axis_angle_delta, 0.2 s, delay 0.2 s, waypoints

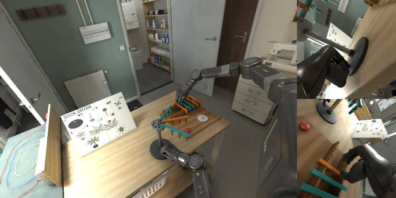R 529 -427 129, 25 -3 -97, 41 91 7, 26, tips 15 26 124, 24 67 126, 7 67 125, -9 40 66, -21 39 59. L 459 -29 20, 63 23 -74, -75 41 -52, 0, tips 21 -44 80, 17 -51 125, 6 -43 75, -10 -40 66, -22 -38 60. Base. Camera 168 351 758, 55 -62 -56, -81 -57 -15

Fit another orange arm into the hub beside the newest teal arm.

right position: 0.1 -0.5 -5.3; rotation: -0.54 -0.36 0.76 0.4; gripper: 2.7; thumb: 0.0 -0.1 0.0; index: 0.0 0.1 0.0; middle: 0.0 0.0 0.0; ring: 0.0 -0.1 -0.1; little: 0.0 0.0 0.0
left position: -0.1 0.1 -0.9; rotation: -0.42 0.88 0.24 0.9; thumb: -0.1 0.1 0.0; index: 0.1 0.4 -0.2; middle: 0.0 0.0 0.1; ring: 0.0 0.0 0.0; little: 0.0 0.0 0.0
base: 0.0 0.0 0.0
